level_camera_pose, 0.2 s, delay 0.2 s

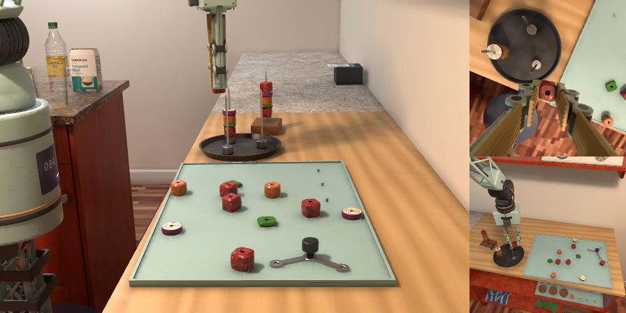R -46 217 1333, 1 100 -1, 20 -2 -98, 29. Base. Camera 1308, -1 30 95, 100 3 0
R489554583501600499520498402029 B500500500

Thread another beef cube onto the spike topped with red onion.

R493554609500600500501500400026
